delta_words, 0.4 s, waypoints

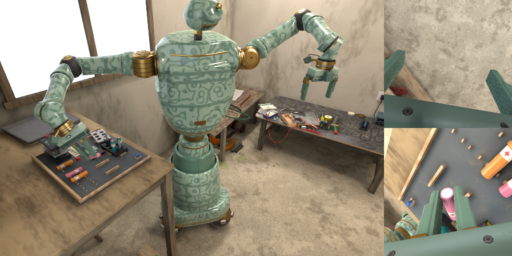R -395 538 717, 51 86 -5, -85 49 -22, 17. L 522 377 912, 0 100 0, 98 0 20, 110. Base. Camera 629, 0 50 86, 100 0 0

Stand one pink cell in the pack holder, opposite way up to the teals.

R right 3 up 22 away 82 tipnear 29 ccw 29 tipright 15 close 17 L right 0 B500500500
